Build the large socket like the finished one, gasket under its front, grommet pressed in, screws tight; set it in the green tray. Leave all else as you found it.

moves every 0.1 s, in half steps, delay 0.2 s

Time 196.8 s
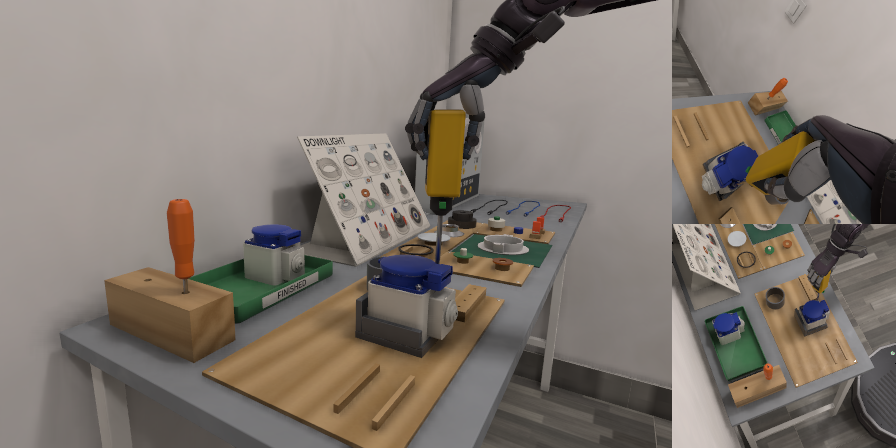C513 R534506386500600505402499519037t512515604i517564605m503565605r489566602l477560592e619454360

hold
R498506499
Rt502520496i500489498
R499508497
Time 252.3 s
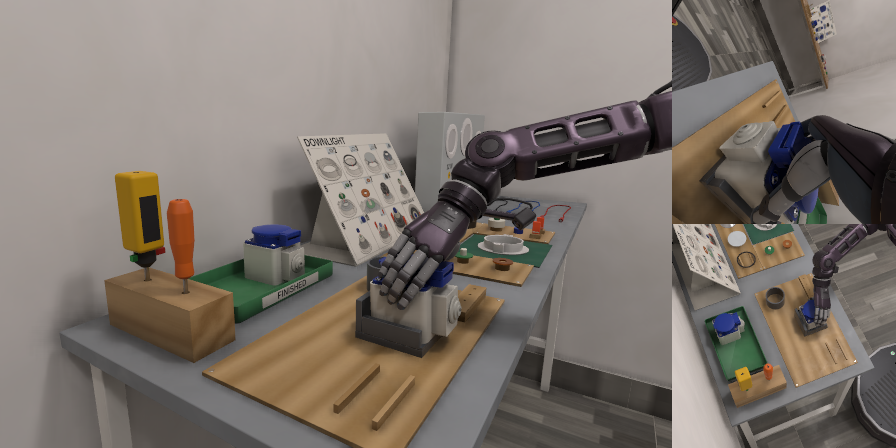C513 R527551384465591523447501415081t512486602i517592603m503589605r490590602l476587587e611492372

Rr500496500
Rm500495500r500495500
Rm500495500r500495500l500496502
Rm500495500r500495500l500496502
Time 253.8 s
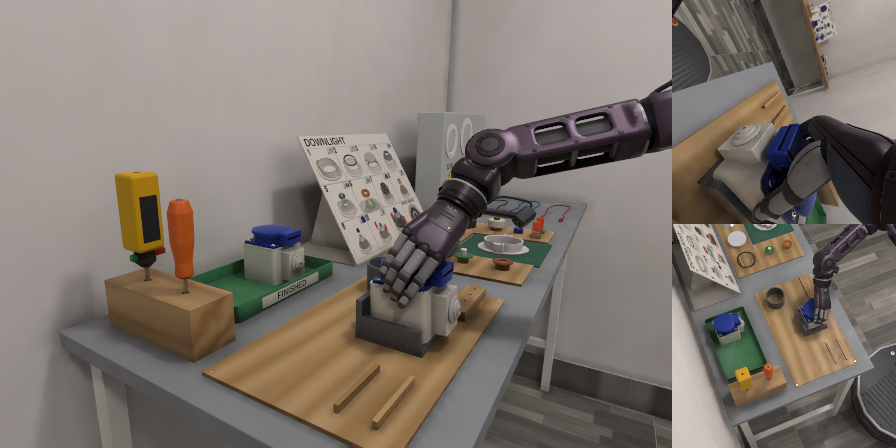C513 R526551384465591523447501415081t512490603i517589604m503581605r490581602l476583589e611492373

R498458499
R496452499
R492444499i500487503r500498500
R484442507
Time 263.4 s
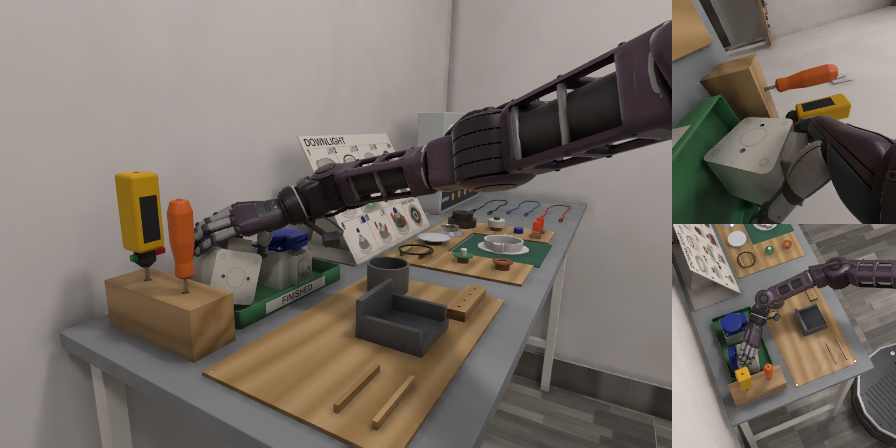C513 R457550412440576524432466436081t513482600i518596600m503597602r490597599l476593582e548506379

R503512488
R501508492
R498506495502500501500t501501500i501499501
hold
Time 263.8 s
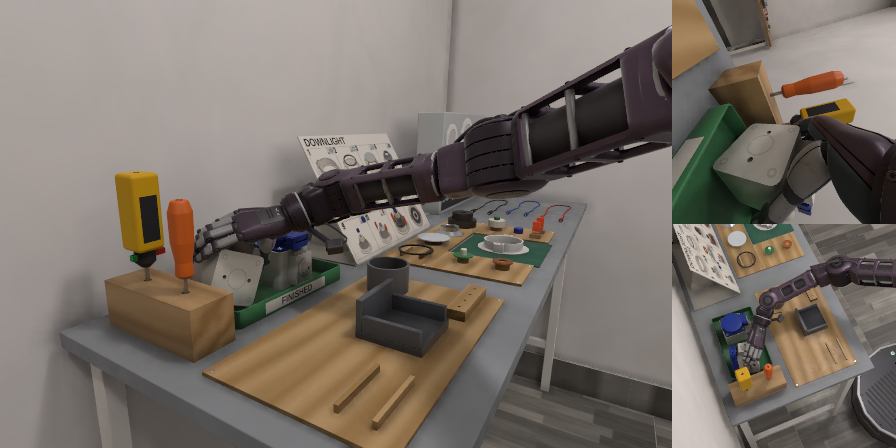C513 R458552410439576524432465436081t512482599i517597599m503597602r490597599l476593582e550508379

Ri502498502
Rt501501500i502497502
hold
Rt501500500i502496502
Ri502496502
R499504497t501500501i502495502
R501500496
R503498497i502496502
Rt501502501
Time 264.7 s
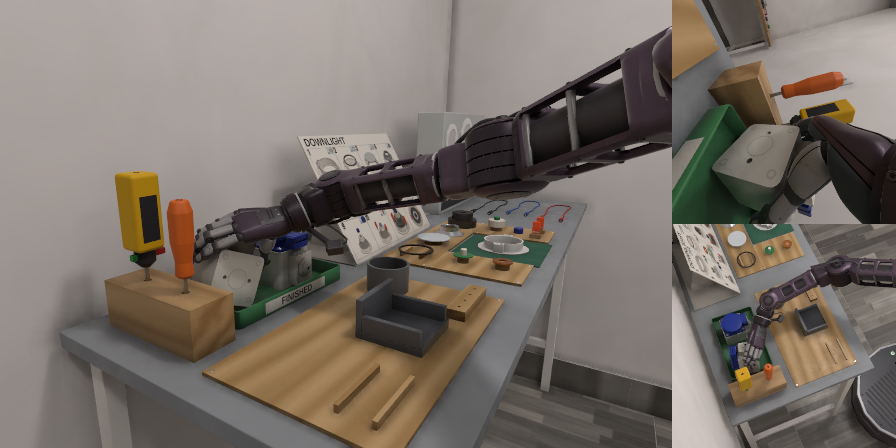C513 R458551410439575524432465436081t513481599i517596600m503597602r490597599l476593582e551508379

Ri502498501
Rt500503501
Ri501499500
Ri501500500
R502504494i500501500
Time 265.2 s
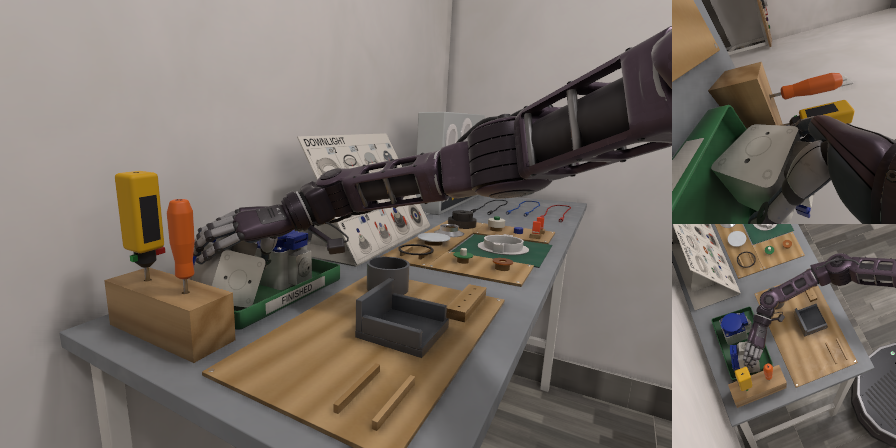C513 R458551410439576524432465436081t513483600i519594601m503597602r490597599l476593582e552508379

R504506489
hold
R503504493t500501500i500499500
R500504496
hold
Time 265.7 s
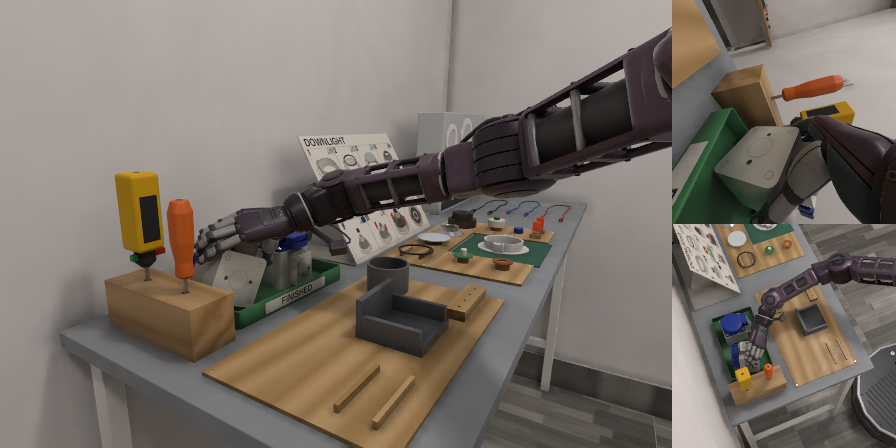C513 R459551409439576524432465436081t512483600i518596600m503597602r490597599l476593582e553508379

Rt502500500
hold
Rt501499500i500501500m500494503r500495503l500492505
hold
Rm500494503r500494503l500494504
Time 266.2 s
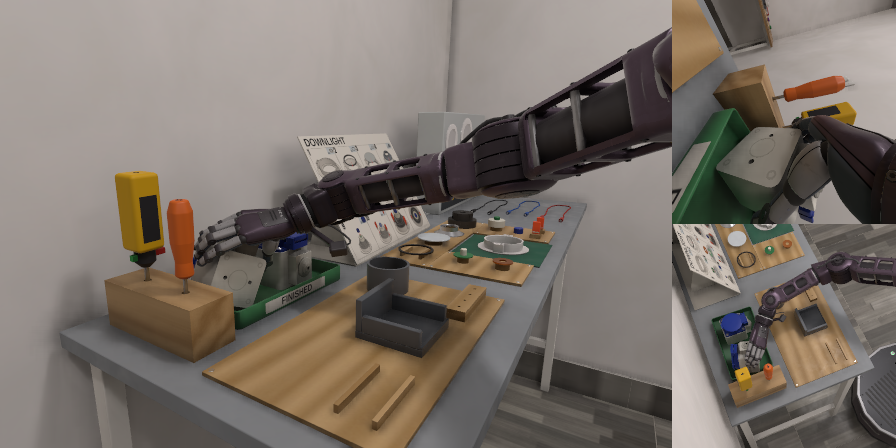C513 R459552409439576524432466436081t512483599i518596600m503596602r490596599l476591584e553508379

Rm500495501r500494501l500495503
Rm500495501r500494501l500495502
Rm500495500r500494500l500496502
Rm500495500r500495500
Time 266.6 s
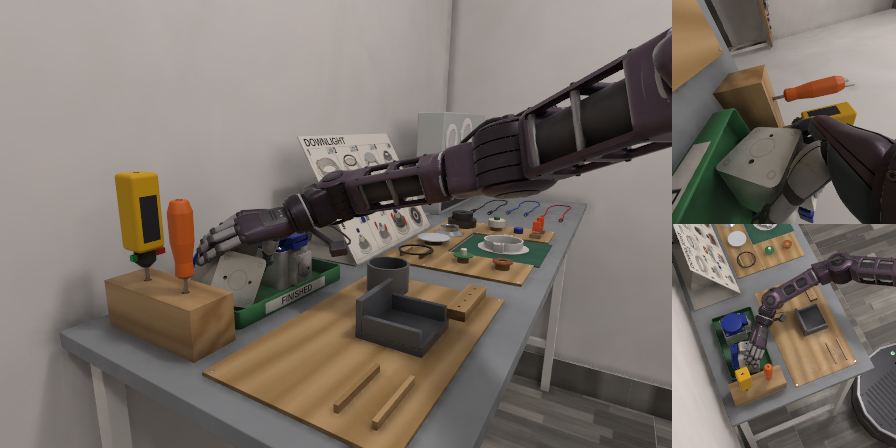C513 R459552409439576524432466436081t511482599i518598600m504588605r490587602l477581589e553508379

Rm500495500r500495500l500490502
Rm500495500r500495500l500496501
Rt502505502i499496502m500499500r500502500l500507497
Rt501509503i499494502m500499500l501511496
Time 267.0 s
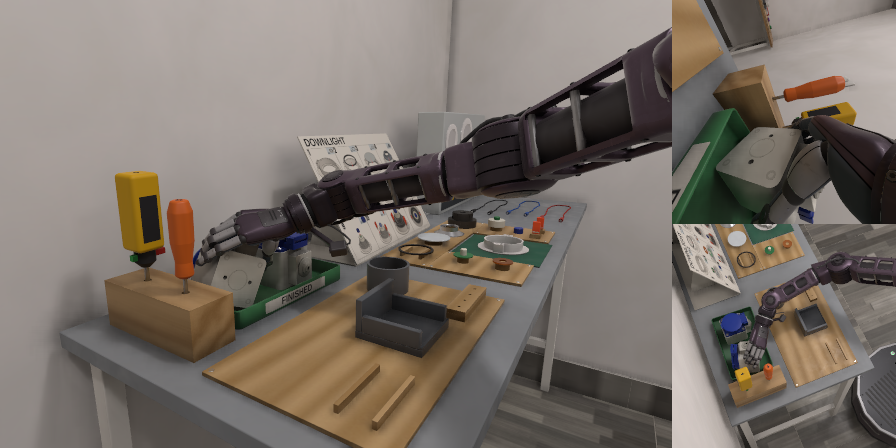C513 R459552409439575524432466435081t511482599i518597600m504583605r490581602l476574591e553508379

Rm500498500r500502500l501506498
Rm500496501r500499500
Rt501502501i500498501m500494501l500501500
Ri500499501
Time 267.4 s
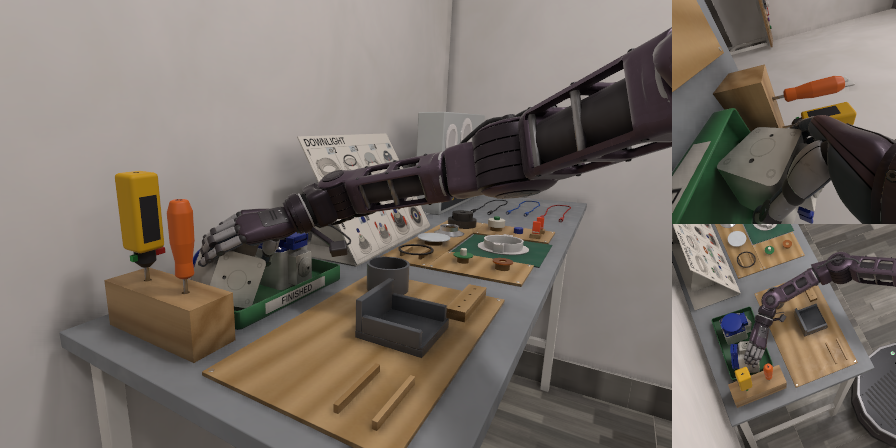C513 R459552409439576525432466436081t511489601i518593601m503584605r490584602l477583588e553508379

Rt500503501i500498501
Rt500504501i500497501l500499500
R499500497t500505501i500495502m501493500
R499494497t500506502m501492500
R498488499
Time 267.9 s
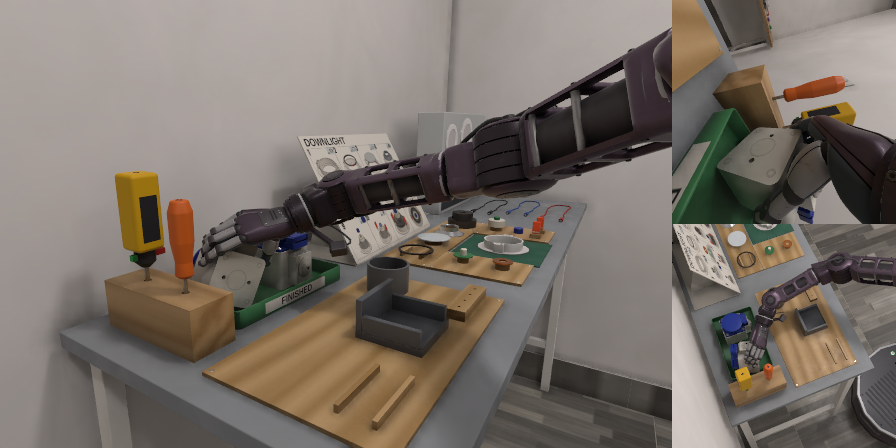C513 R459552409439575524432466436081t511489602i518593602m503584606r490583602l477582589e553508379

R500484500501500498500t499507502i499495502m501491500r500498501l499503499
R503480499503500497500
R503480497508502490500t497509501i499493503m500490500r500497501
R500480494513504484500t497509501i500491503m500489500
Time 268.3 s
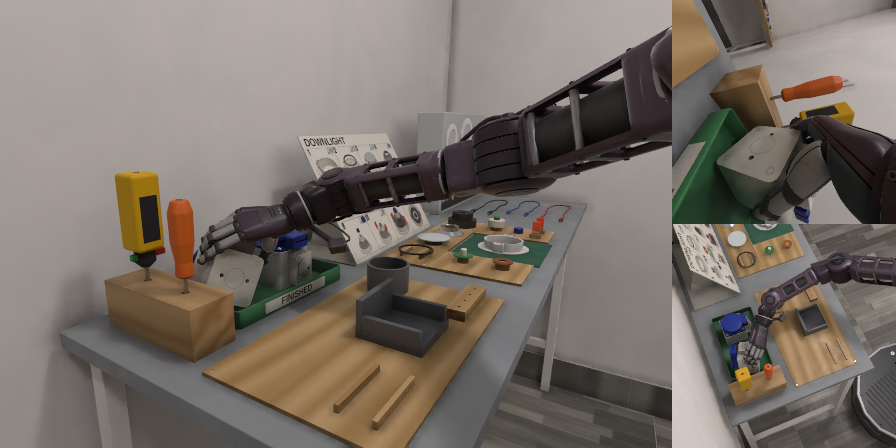C513 R459550409440576525431467435081t513491603i518593601m504584606r490583602l477581589e554506380

R499478491518504477500t497509501i500490503
R500478489520504476500t497509501i500489503m500489500
R500476489521506474500t497510501m500488500
R499478491521506474500t497512501i500490503m500487499r500497500
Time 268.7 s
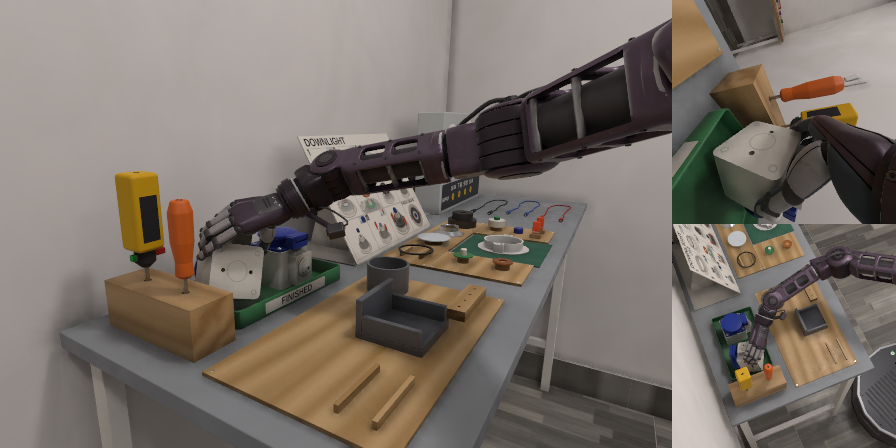C513 R459547409450580533427482434081t512493604i518592602m504583606r490582603l476583588e555499382

R501480492518504477500
R500484494516504483500t496513501i500489504r500496500l500499500
R502490494511502489500t496514501i500488504m500486500
R501494496t495515501i500486504m500485500r500495501
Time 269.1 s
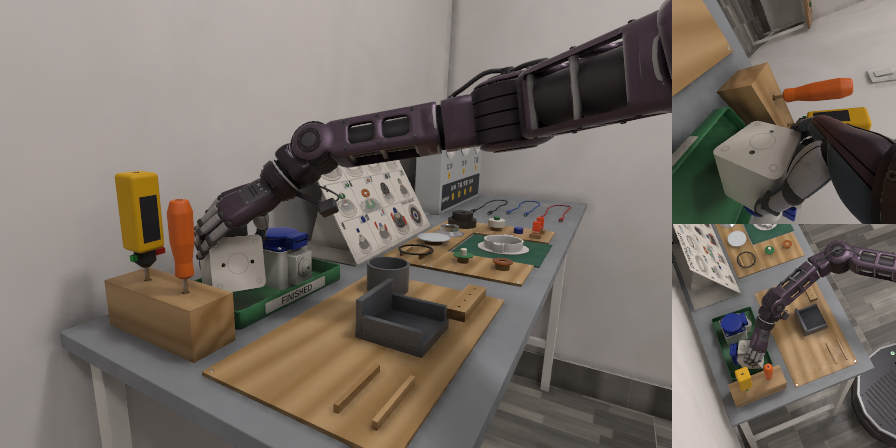C513 R459544408465582545423503436081t513494604i518592602m504584606r490583603l476583588e552493383

R501496496500500500500t496517501l500503499
Rt496518501i500485504m500484499l500502500
Rt497519501i499485504r501495501l500505497
Rt497520501m500483499l501500500
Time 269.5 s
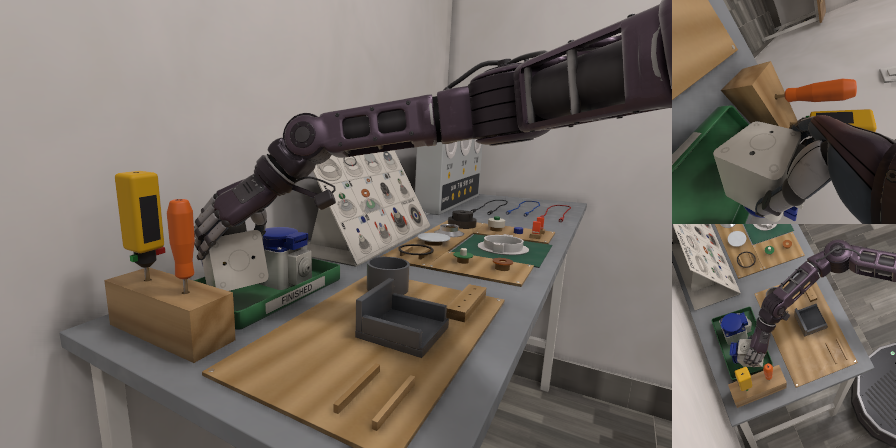C513 R459543408468582548423507437081t511494604i519592602m504584606r489583603l476584588e552492383

Rt497521501i499484504l500503498
Rt497522501
Rt497524500i499483504m500482499l500498501
Rt497525500l500497502
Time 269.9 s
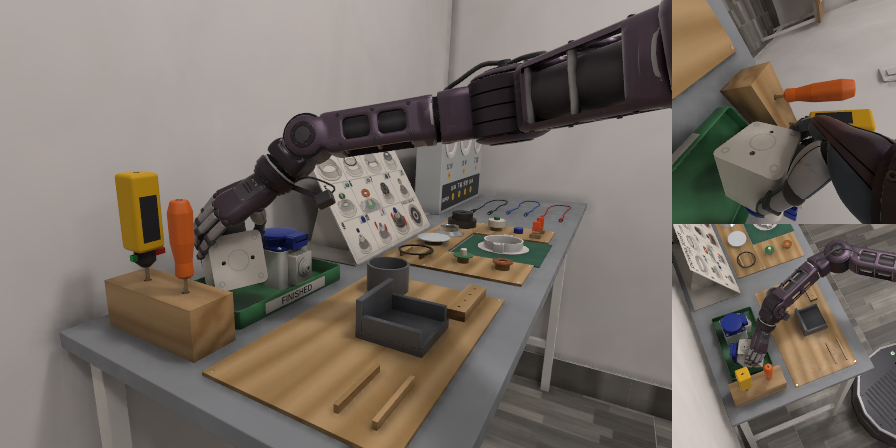C513 R459543408468582548423507437081t511495604i519592602m504584606r490583603l477586587e552492383

hold
Rt498525500i499482504m500481499
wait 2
R514488491508506507500
R526482482515514517500
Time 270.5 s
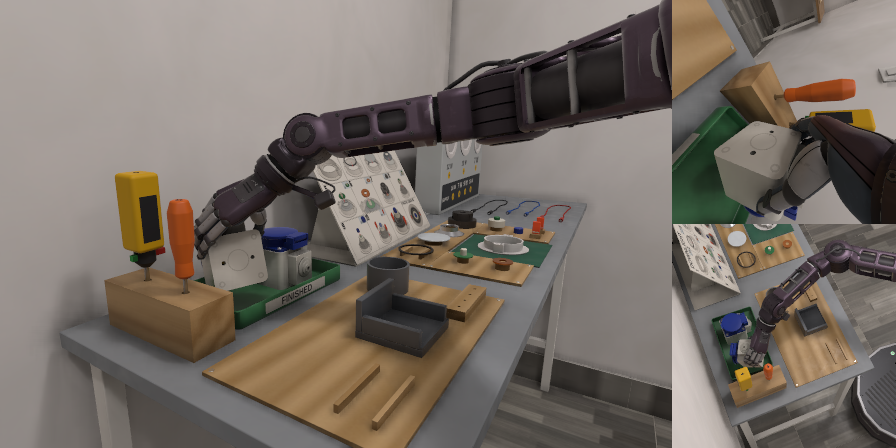C513 R459543408468582548423507437080t511496604i519591602m504584606r490583603l477582589e552492383

R542480469516522519500
R553484459512526513500
R559492455510530508500
R558496456507534505500
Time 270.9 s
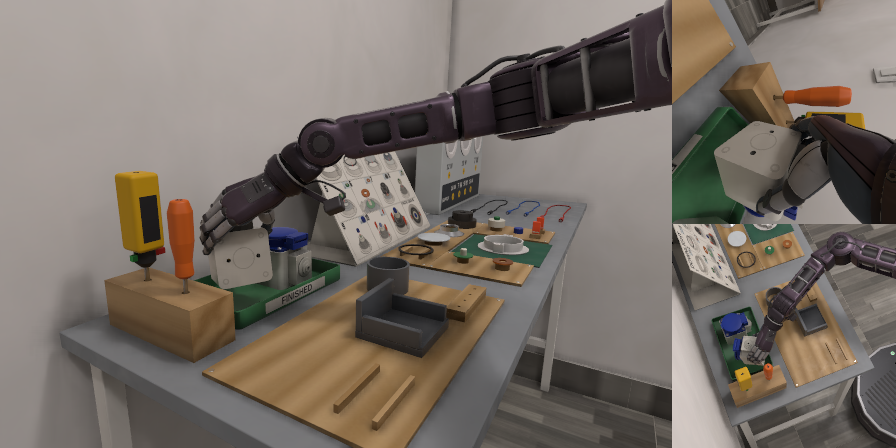C513 R465540404467574558416505446080t511496604i519591602m504584606r490583603l477582589e564490385

R557500458505536504500
R557500458505536504500
R556502462506532502500
R553510465504526501500i499482504m500480499r501493501l500499500
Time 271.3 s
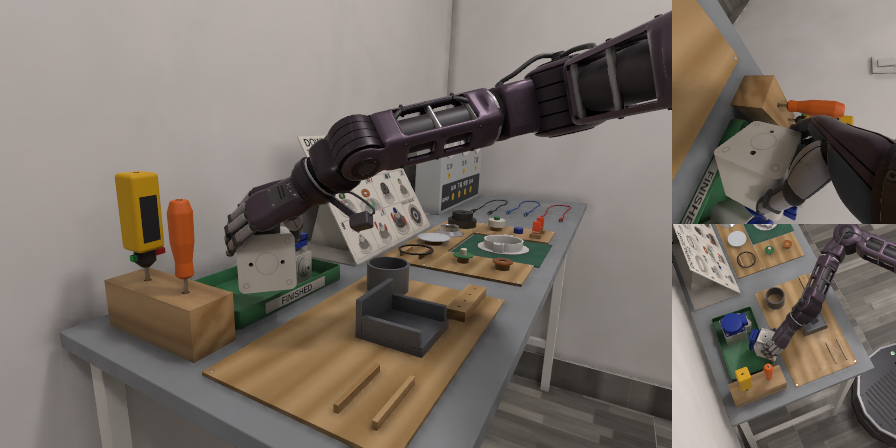C513 R477540396479571567406504467080t511496604i519591602m504584606r490583603l477582589e572490385

R548520472502516501500
R539528477500508500500
R530532484l500502499
R522530487
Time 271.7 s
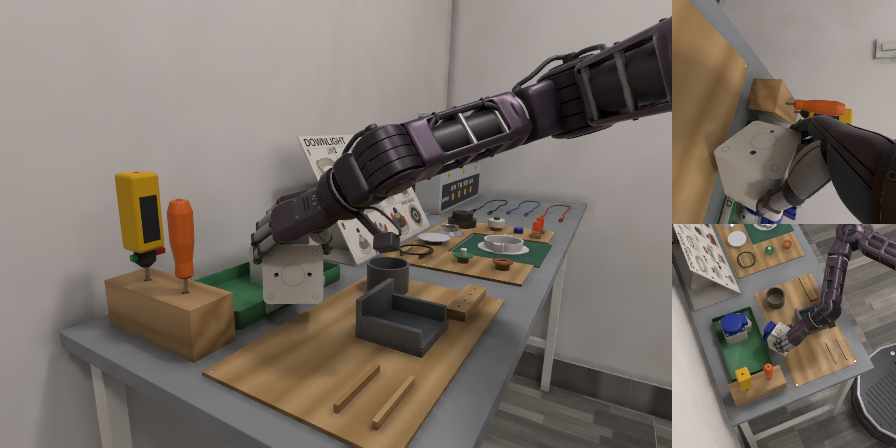C513 R488543390489569571402503482080t511496604i518591602m504584606r490583603l477581589e576490385

R512526492
R504522495l500506497
R500514496
hold
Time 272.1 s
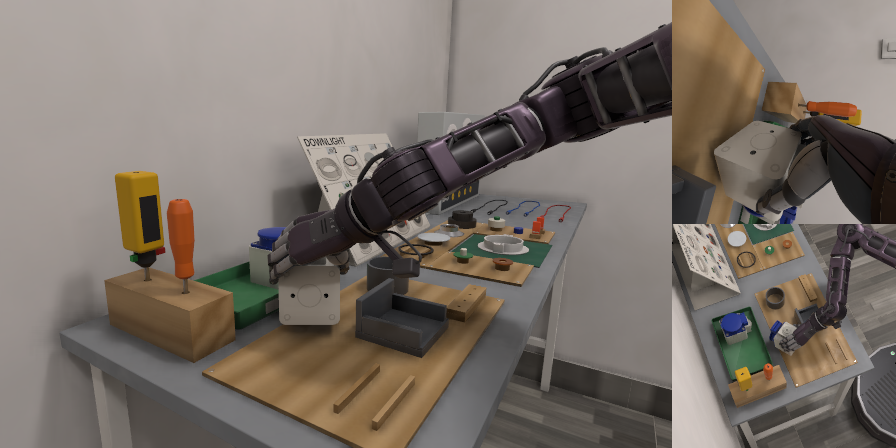C513 R491549388490569571402503482080t511496604i518591602m504584606r490583603l477583588e576491385

R501498498t498525500l499500500
hold
hold
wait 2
R498498499
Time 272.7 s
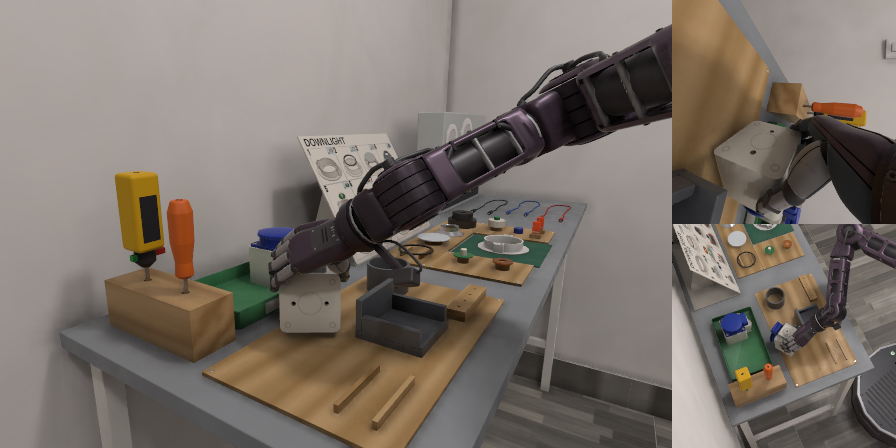C513 R491550388490570571402504482080t512496604i518591602m504584606r490583603l476588586e576491385

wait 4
R499498497
hold
hold
hold
R501496492502510501500
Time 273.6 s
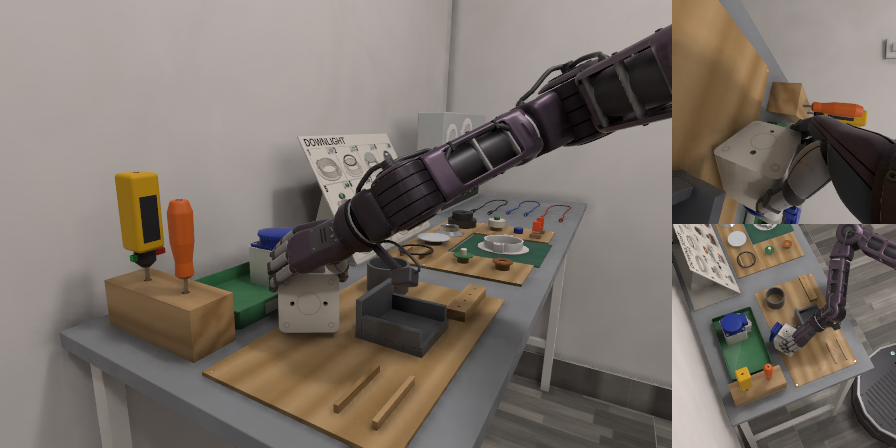C513 R491551389490570571402504482080t512496604i518591602m504584606r490583603l476588586e576492385

R503496488502518501500
R502496484500524500500
R501496486500524500500
R501496487500520500500
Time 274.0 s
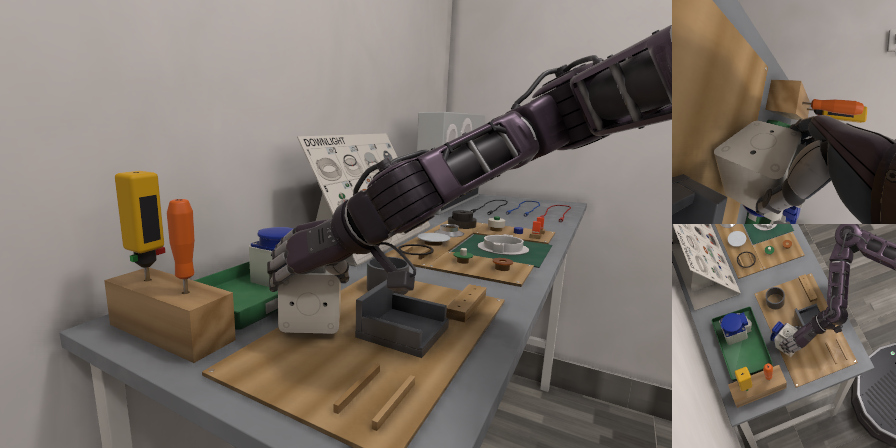C513 R492550387497569572400503492080t512496604i518591602m504584606r490583603l476588586e573493385

R501498492501512498500
R500502494501506498500
R501506496
R501508496
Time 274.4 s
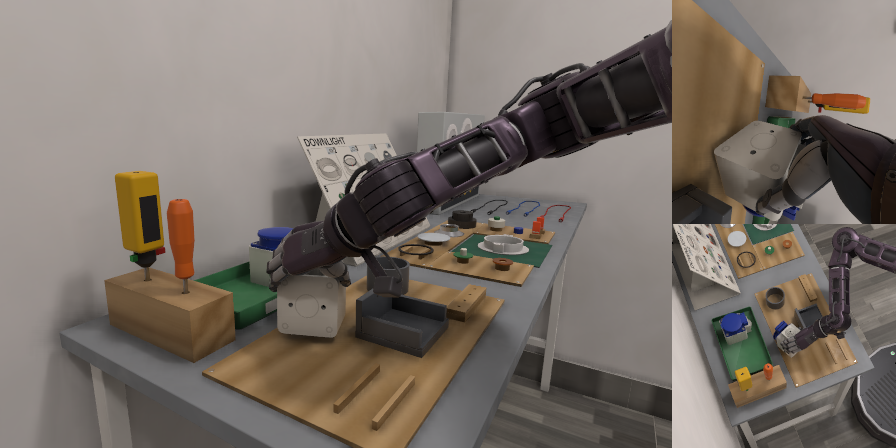C513 R492550386504570572400504502080t512496604i518591602m504584606r490583603l476588586e569496384

R501506498
R501504498
hold
hold
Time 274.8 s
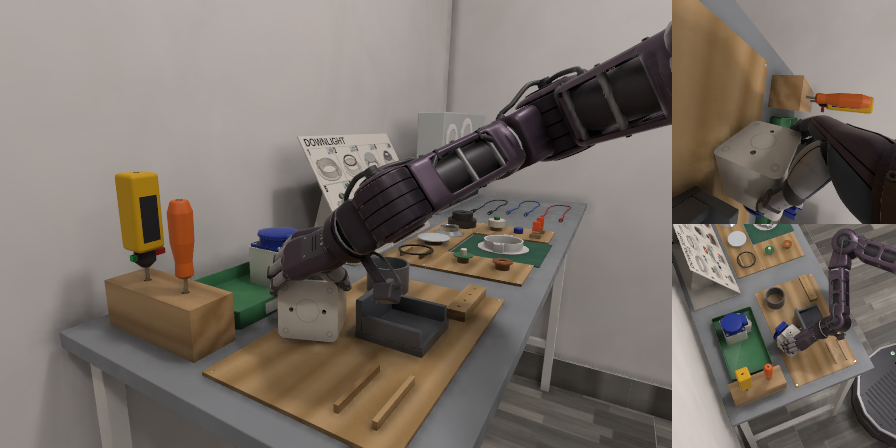C513 R492552386505569572400504503080t512496604i518591602m504584606r490583603l476588586e569496384

hold
R501500498
R501502498
hold
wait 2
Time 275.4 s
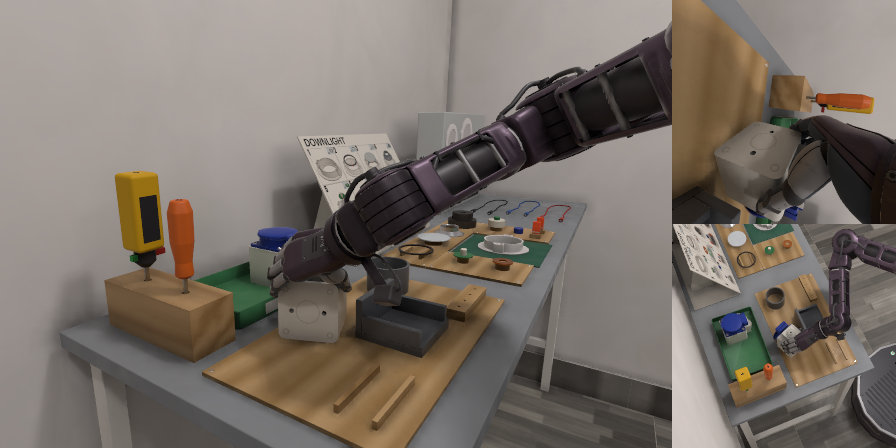C513 R492552385504569572400504502080t511496604i519591602m503584606r490583603l476588586e569496384

Rt499513501i499492502m500490500r500497501
Rt501500500i500500501m500499500r501500500
Rt500498500i500502499m500502500r500502500l500502498
R498502499t500496500i500503498m500504500r500504500l500504497
Rt500491498i499508494m500510496r500509497l500508494
Rt501488494i499511492m500509495r500510495l500505497
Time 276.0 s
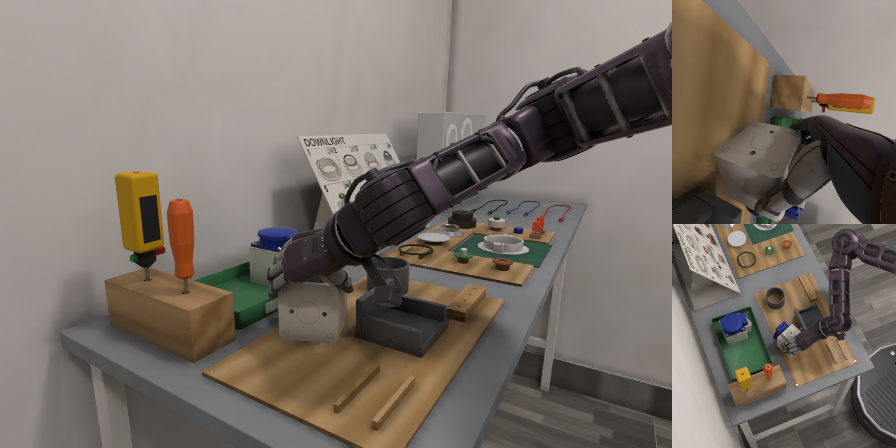C513 R492553386505569572400504503081t512491603i519595600m503588606r490586603l476589584e569497384

Rt501489494i499508495
Rt501496497i500500501r500504498
Rt500501500i500495505
Rt501503501i500492506
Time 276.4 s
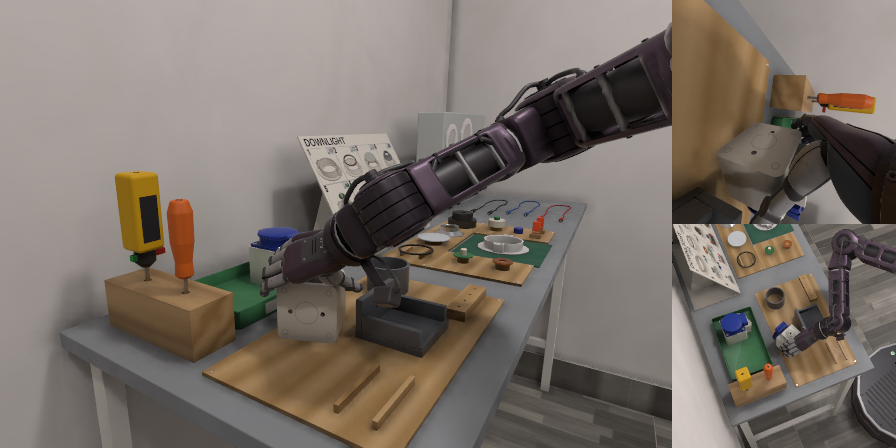C513 R492553386505569572400504503081t512480598i518605594m503596601r490596599l476594581e569497384

R501498498t500502501i500493504
hold
Ri500498501
hold
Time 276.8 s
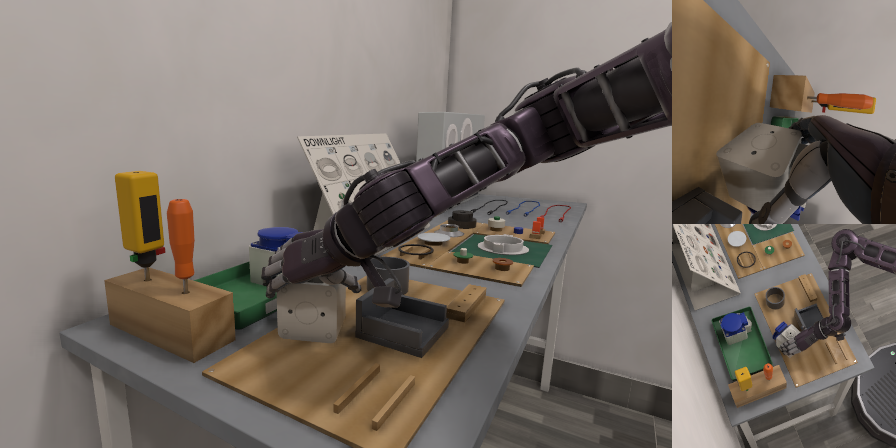C513 R492553386505569572400504502081t513482599i518597599m503597601r490597598l476594581e569497384

R501498498499502502500
R499494502490506503500i500499501
R500490506479510505500
R499486513472512506500
R500486515467514506500
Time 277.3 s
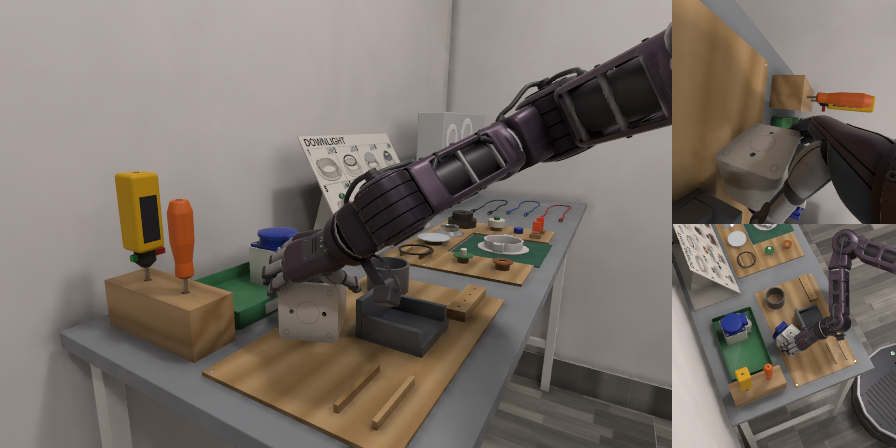C513 R492552386506573569400503505081t512482600i518596600m503597601r490597598l476594581e570496384

R500484515465516508500i499499500
R501486513465516508500
R501488513463512507500
R501492513463506507500i500501500
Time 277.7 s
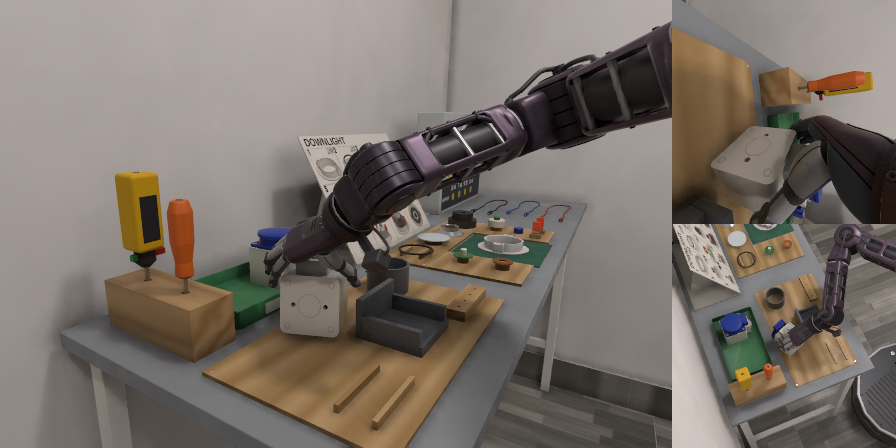C513 R492550388508586550401501514081t512482600i518595601m503597601r490597598l476594581e573492385

R501494513463502507500
R504496512463502507500
R504496512460500508500
R504498512460500508500
